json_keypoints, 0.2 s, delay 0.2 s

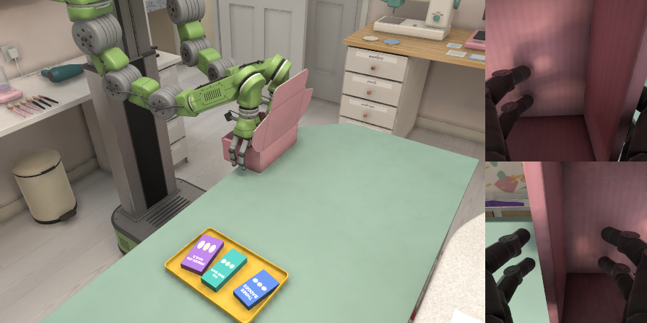R 579 -85 832, 0 -6 -100, 0 100 -6, 74, tips 19 -45 147, 18 45 146, -18 45 147, -18 -45 147. L 578 96 820, 1 6 -100, 1 100 6, 75, tips 18 45 147, 18 -45 147, -18 -46 147, -18 45 146. Base. Camera 1199 -888 1517, -51 64 -57, 79 61 -3
{"right": {"points": [578.6, -77.6, 951.7, 578.7, -132.1, 834.9, 578.4, -38.0, 829.1], "thumb": [18.7, -45.3, 146.9], "index": [18.4, 45.0, 146.4], "middle": [-18.4, 45.0, 146.6], "ring": [-18.4, -45.1, 146.9]}, "left": {"points": [577.5, 89.6, 940.1, 578.6, 143.6, 822.9, 577.8, 49.1, 817.6], "thumb": [18.4, 45.3, 146.8], "index": [18.4, -45.4, 146.6], "middle": [-18.4, -46.0, 146.7], "ring": [-18.4, 44.9, 146.5]}, "base": [0.0, 0.0, 0.000]}

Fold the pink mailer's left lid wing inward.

{"right": {"points": [580.1, -70.4, 951.8, 580.3, -126.1, 835.4, 580.0, -31.5, 828.7], "thumb": [18.7, -44.9, 146.9], "index": [18.4, 45.4, 146.4], "middle": [-18.4, 45.4, 146.6], "ring": [-18.4, -45.3, 146.9]}, "left": {"points": [577.0, 88.7, 933.6, 577.2, 144.3, 817.4, 576.5, 50.9, 810.5], "thumb": [18.4, 45.5, 146.8], "index": [18.4, -44.2, 146.7], "middle": [-18.4, -46.0, 147.7], "ring": [-18.4, 45.2, 146.5]}}
